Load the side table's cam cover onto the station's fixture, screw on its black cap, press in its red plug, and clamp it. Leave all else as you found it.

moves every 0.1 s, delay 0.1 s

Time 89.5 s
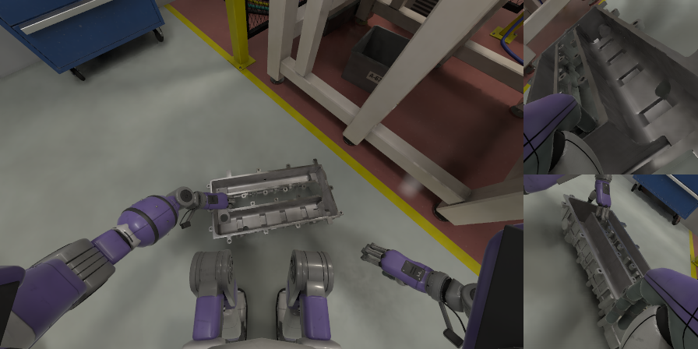C569 R584654234500600500424500565056t515515625i521584625m504586625r488587622e580560169 L452691286494600501402494480066t519493625i518408628m504415626r488414622e412588238 E500569

Lt501502500i500499500m500495500r499492500
Lt499510499i502491498m500490500r499486499
Lt497518498i503486496m500487499r499481498
Lt497512499i504486496m500491499r499482498
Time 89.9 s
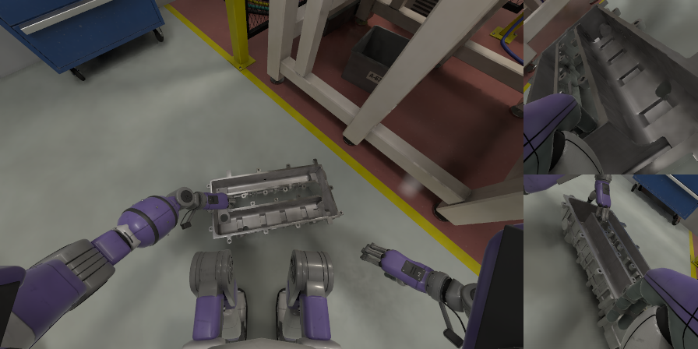C569 R584654234500600500424500565064t515507624i521586625m504587625r488587622e580560169 L452691286494600501402494479075t519497625i518405627m504409626r488409622e412588237 E500569

Lt497504500i503487496r499486498
R498501502500499500500 Lt498498501r499492498
R494504509501496500500 L503499499i500499500r499496499
R490507516501493499500 L505497498i499503501r499500500
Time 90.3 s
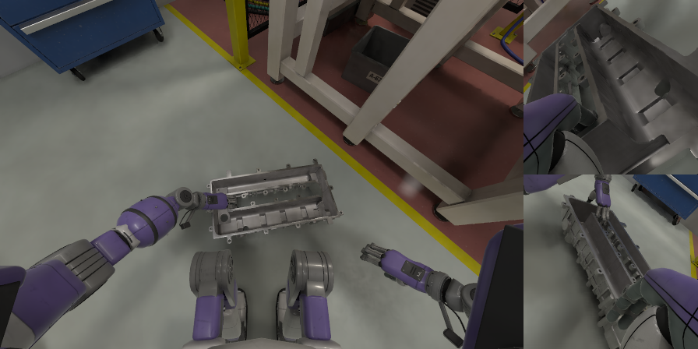C569 R583654234500600500424500565064t515507624i521586625m504587625r488587622e580561170 L452692286494600502402494480096t515508624i522391623m504400625r487389620e412588237 E500569

R486510522501491499500 L503496498t500499500r500506502
R483512526501489500500 L501494500t500499500r501510502
R482512528501488500500 L500490500r501510502
R481513529500487500500 L500484500
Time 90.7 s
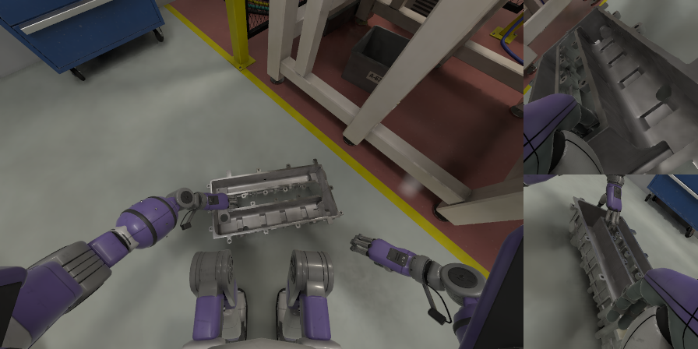C569 R578658243500600502416499555064t515507624i521586625m504587625r488587622e583566176 L453690286494600502402494480095t515507625i521394624m504400625r487393621e410588237 E500569

R481513529500487499500 L500479500
R481513529501487499500 L500476499r500501500
R481513529501488500500 L500474499i500501500
R481513530501487500500 L498473500i500502501
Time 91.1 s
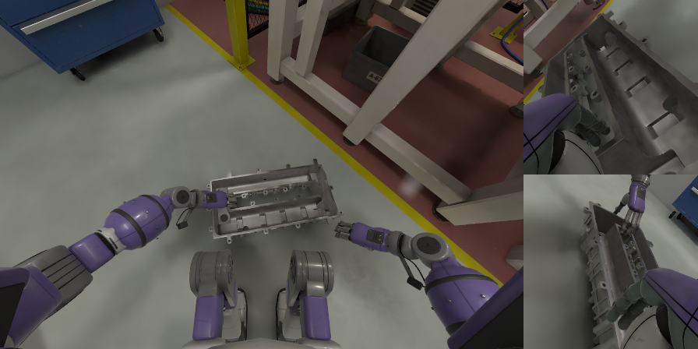C569 R570663255501600502407500538064t515507624i521586625m504587625r488587622e586574189 L453682286494600502402494479095t515506624i521394624m504400625r487399622e404584235 E500569

R481513530501487500500 L494474500500502499500i500503501
R481513529501488500500 L489480499499505498500i500504501
R480513530501488500500 L481489498499508498500i500504501
R481512528501488500500 L476497498499509497500i500502500
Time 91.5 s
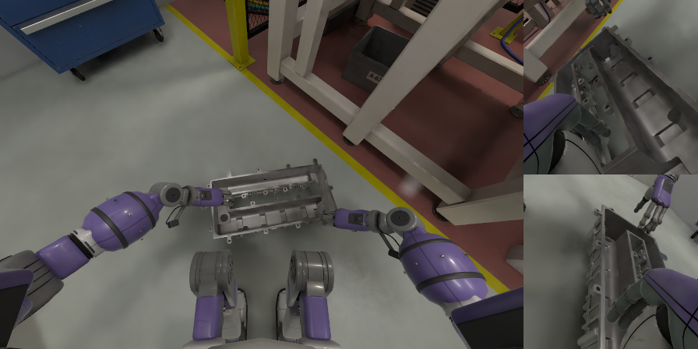C569 R562669268500600504402500520064t515507624i521586625m504587625r488587622e585582203 L451671285495600502402495483093t515506624i521398625m504400625r487400622e397579233 E500569

R483511525501489499500 L475501498499509497500
R487509521501491499500 L479501498499508497500
R490507517501493500500 L483501498499506498500
R492505512500495500500 L488501499499504499500
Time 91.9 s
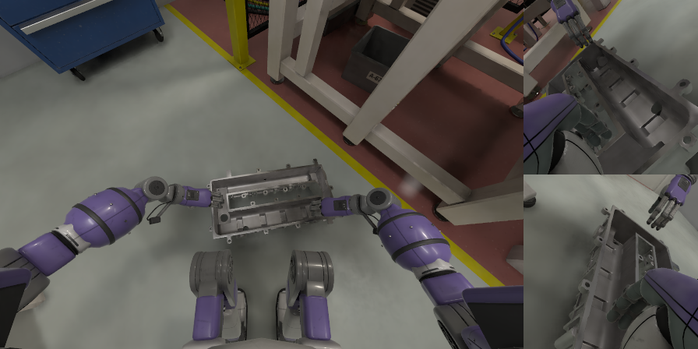C569 R555674279501600505400500504064t515507624i521586625m504587625r488587622e582587217 L441670284499600501400499495092t515507624i521400625m504400625r487400622e394576234 E500569

R496503506500497500500
L499500500500501500500
hold
hold
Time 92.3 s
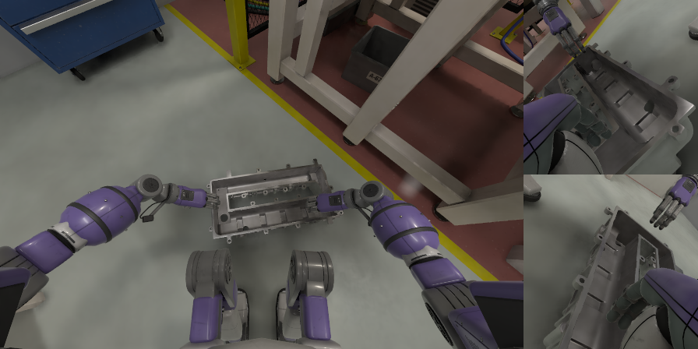C569 R553675282500600506400500499064t515507624i521586625m504587625r488587622e580588222 L438671284500600500400500499092t515507624i521400625m504400625r487400622e394576235 E500569

B500499501
B502495504
B504488509
R500500500 B506481515
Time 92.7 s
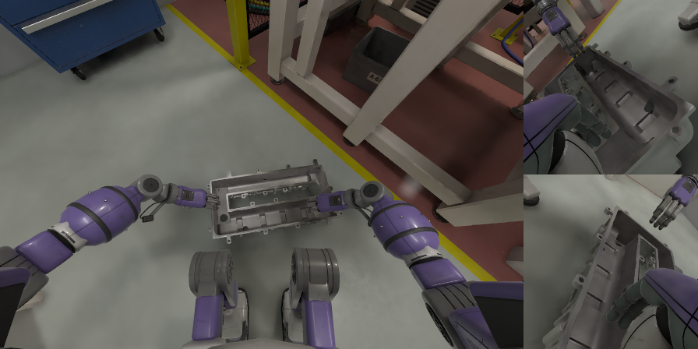C569 R553675282500600506400500499064t515507624i521586625m504587625r488587622e580589221 L438671284500600500400500499092t515507624i521400625m504400625r487400622e393576235 E500569

B508475521
B510470525
B511467527
B512466527
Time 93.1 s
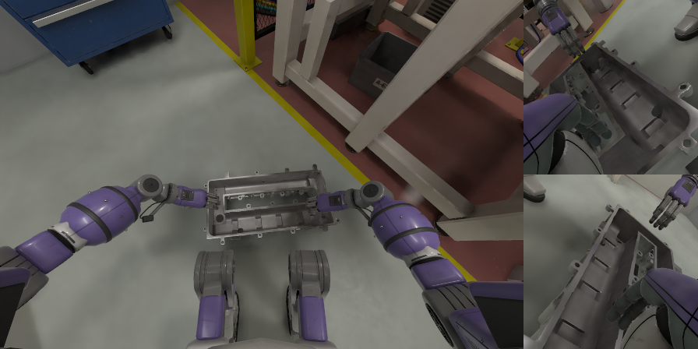C569 R553675282500600506400500499064t515507624i521586625m504587625r488587622e579588220 L438671284500600500400500499092t515507624i521400625m504400625r487400622e392576235 E500569

B511467526
B510471524
B508476521
B506481516
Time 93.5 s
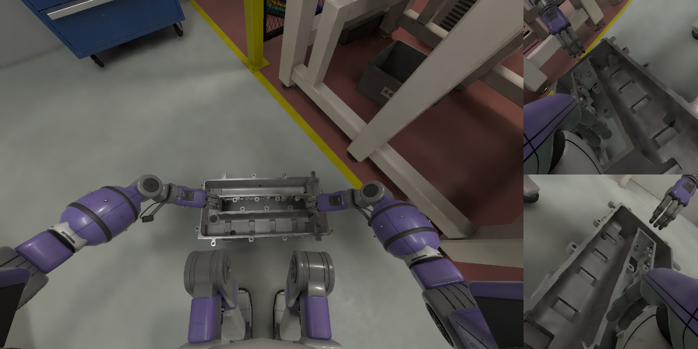C569 R553675282500600506400500499064t515507624i521586625m504587625r488587622e579588221 L438671284500600500400500499092t515507624i521400625m504400625r487400622e393576235 E500569

B504488509
hold
hold
hold
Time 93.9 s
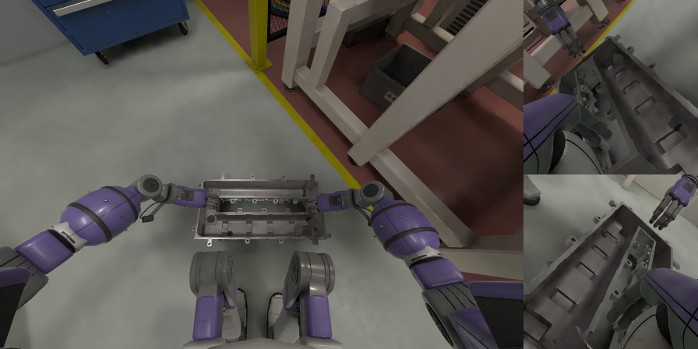C569 R553675282500600506400500499064t515507624i521586625m504587625r488587622e580588222 L438671284500600500400500499092t515507624i521400625m504400625r487400622e394576234 E500569

hold
hold
R501508501499500500500 L502508501
R502517503498500500500 L503517502
R502523503498501500500 L503523503
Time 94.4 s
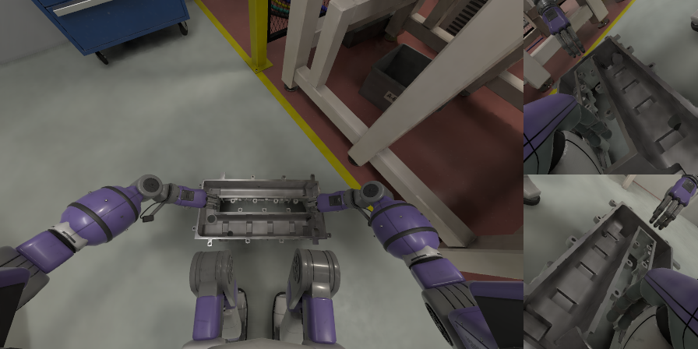C569 R553676282500600505400500499064t515507624i521586625m504587625r488587622e579589223 L438672284500600500400500499092t515507624i521400625m504400625r487400622e394577235 E500569

R501524502 L502525502
R500524500 L502524501
R500522500500500500500 L501522500
R500519500 L500519500
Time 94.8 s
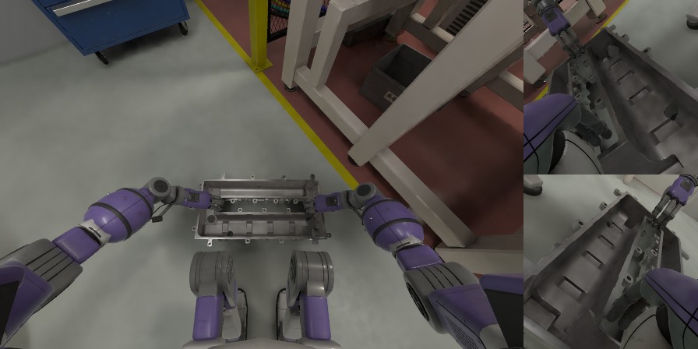C569 R554686283500600503400500500064t515507624i521586625m504587625r488587622e574591230 L440682285500600500400500499092t515507624i521400625m504400625r487400622e402583238 E500569

R500516500 L500516500
R500513499 L500512500
R501510499 L500510500
R500506498i501500500
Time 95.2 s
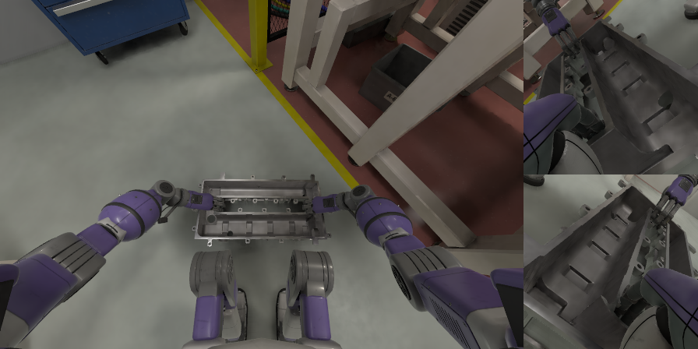C569 R554693283499600503400499500065t515507624i520587625m504587625r488587622e570592237 L440689285500600500400500499092t515507624i521400625m504400625r487400622e409586241 E500569

hold
Ri502500500
Rt500503500i501497500m500497500r500498500 Lt500497500i500503500m500503500r500502500
Rt500505500i501495500m500495500r500495500 Lt500495500i500505500m500506500r500504500
